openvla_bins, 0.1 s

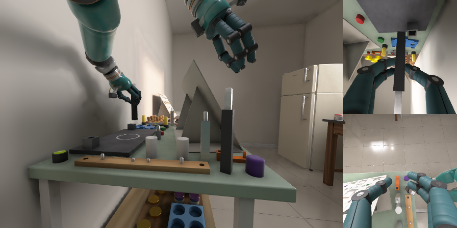R 151 -114 278, 51 86 -2, -13 6 -99, 32, tips 0 -25 146, 12 24 147, -12 24 147. L -179 -61 592, 25 56 79, -95 0 30, 15, tips 0 16 145, 12 -16 146, -12 -16 146. Base. Head -17 4. Camera 139, 0 -100 -7

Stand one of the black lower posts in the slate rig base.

128 128 128 128 128 128 64 128 128 128 128 128 128 128 128 128 123 130 135 129 121 128 1 128 128 128 128 128 128 128 128 128 128 128 128 128 128
